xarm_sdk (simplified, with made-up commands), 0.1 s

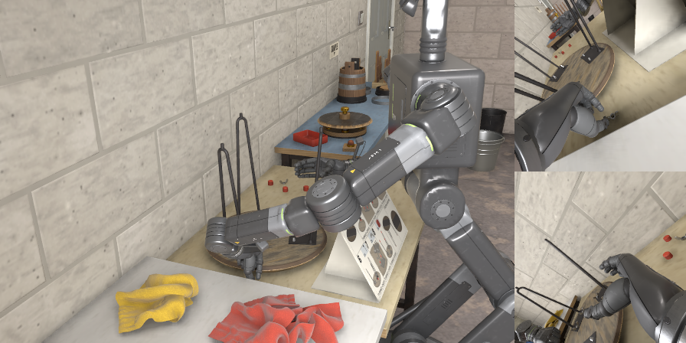R 293 -306 155, 64 77 4, 77 -64 5, 87, tips 15 -4 124, 21 98 125, 4 98 125, -13 98 121, -28 99 105. L 464 160 29, -10 -2 -99, 38 92 -6, 7, tips 15 -31 124, 15 -62 125, 6 -44 75, -10 -40 66, -21 -39 60. Base. Camera 381 1360 818, 5 -93 -37, -100 -4 -4
right.set_servo_cartesian([293.3, -305.9, 155.5, 54.9, -86.5, 175.2])
right.set_gripper_position(772)
right.move_thumb(15.2, -4.5, 124.2)
right.move_index(20.9, 97.8, 125.4)
right.move_middle(4.0, 97.8, 125.3)
right.move_ring(-12.8, 98.4, 121.5)
right.move_little(-27.7, 98.7, 105.2)
left.set_servo_cartesian([464.5, 159.6, 28.6, -176.7, -5.1, 157.2])
left.set_gripper_position(62)
left.move_thumb(14.7, -31.0, 124.3)
left.move_index(15.4, -62.0, 124.9)
left.move_middle(6.0, -44.1, 74.6)
left.move_ring(-10.0, -40.2, 66.1)
left.move_little(-21.4, -39.1, 59.9)
base.move(0.0, 0.0, 0.0)

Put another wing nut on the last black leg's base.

right.set_servo_cartesian([293.2, -305.8, 155.5, 54.1, -86.5, 176.1])
right.set_gripper_position(775)
right.move_thumb(14.9, -5.2, 124.2)
right.move_index(20.9, 97.5, 125.4)
right.move_ring(-12.8, 98.6, 121.4)
right.move_little(-27.9, 99.3, 104.9)
left.set_servo_cartesian([464.2, 159.5, 21.2, -176.7, -5.0, 157.5])
left.set_gripper_position(67)
left.move_thumb(14.3, -30.4, 123.9)
left.move_index(14.9, -62.8, 125.0)
left.move_middle(5.8, -43.9, 74.5)
left.move_ring(-10.1, -40.5, 66.5)
left.move_little(-21.0, -39.8, 59.6)
base.move(0.1, -0.1, 0.0)
